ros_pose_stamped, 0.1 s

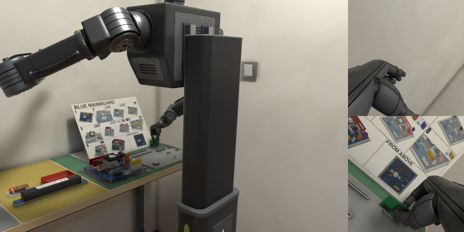R 527 -395 854, 9 0 -100, 100 -1 9, 0, tips 13 31 104, 14 46 105, 5 37 54, -8 33 49, -18 33 45. L 583 72 1306, -12 -98 17, -96 7 -27, 81, tips 13 10 103, 18 -89 104, 3 -89 105, -11 -90 102, -24 -88 86. Base. Camera -622 763 1330, 64 -74 -21, -75 -66 2
right_pose: {position: {x: 0.5274, y: -0.3949, z: 0.8538}, orientation: {x: 0.709, y: 0.704, z: 0.031, w: 0.031}}
right_gripper: {position: 0.0000}
right_thumb: {thumb_x: 0.0127, thumb_y: 0.0312, thumb_z: 0.1041}
right_index: {index_x: 0.0136, index_y: 0.0464, index_z: 0.1052}
right_middle: {middle_x: 0.0053, middle_y: 0.0367, middle_z: 0.0544}
right_ring: {ring_x: -0.0081, ring_y: 0.0332, ring_z: 0.0492}
right_little: {little_x: -0.0178, little_y: 0.0331, little_z: 0.0446}
left_pose: {position: {x: 0.5829, y: 0.0720, z: 1.3059}, orientation: {x: 0.354, y: -0.536, z: 0.583, w: 0.497}}
left_gripper: {position: 0.0806}
left_thumb: {thumb_x: 0.0127, thumb_y: 0.0103, thumb_z: 0.1033}
left_index: {index_x: 0.0178, index_y: -0.0890, index_z: 0.1043}
left_middle: {middle_x: 0.0033, middle_y: -0.0895, middle_z: 0.1053}
left_ring: {ring_x: -0.0106, ring_y: -0.0901, ring_z: 0.1021}
left_little: {little_x: -0.0236, little_y: -0.0879, little_z: 0.0857}
base: {forward: 0.0000, left: 0.0000, turn_left: 0.000}

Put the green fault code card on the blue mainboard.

right_pose: {position: {x: 0.5230, y: -0.3848, z: 0.8778}, orientation: {x: 0.709, y: 0.704, z: 0.031, w: 0.031}}
right_thumb: {thumb_x: 0.0137, thumb_y: 0.0428, thumb_z: 0.1001}
right_index: {index_x: 0.0155, index_y: 0.0347, index_z: 0.1011}
right_middle: {middle_x: 0.0053, middle_y: 0.0377, middle_z: 0.0527}
right_ring: {ring_x: -0.0082, ring_y: 0.0343, ring_z: 0.0475}
right_little: {little_x: -0.0178, little_y: 0.0341, little_z: 0.0439}
left_pose: {position: {x: 0.5829, y: 0.0718, z: 1.3060}, orientation: {x: 0.354, y: -0.536, z: 0.583, w: 0.497}}
base: {forward: 0.0001, left: 0.0000, turn_left: 0.000}
